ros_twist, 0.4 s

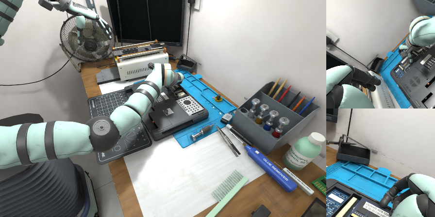R 797 -57 34, 9 49 -87, 100 -2 9, 15, tips 14 19 91, 15 57 91, 5 37 56. L 523 22 273, 0 0 -100, -100 0 0, 81, tips 13 10 103, 18 -89 104, 3 -90 105. Camera 449 -592 477, 35 64 -68, 87 -49 -2

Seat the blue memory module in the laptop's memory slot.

right_twist: {linear: {x: 0.000, y: 0.001, z: -0.008}, angular: {x: 0.00, y: 0.00, z: 0.00}}
right_gripper: {position: 0.013}
right_thumb: {thumb_x: -0.001, thumb_y: -0.003, thumb_z: 0.003}
right_index: {index_x: 0.000, index_y: 0.004, index_z: 0.002}
right_middle: {middle_x: 0.000, middle_y: 0.000, middle_z: 0.000}
left_twist: {linear: {x: 0.000, y: 0.000, z: 0.000}, angular: {x: 0.00, y: 0.00, z: 0.00}}
left_gripper: {position: 0.081}
left_thumb: {thumb_x: 0.000, thumb_y: 0.000, thumb_z: 0.000}
left_index: {index_x: 0.000, index_y: 0.000, index_z: 0.000}
left_middle: {middle_x: 0.000, middle_y: 0.000, middle_z: 0.000}
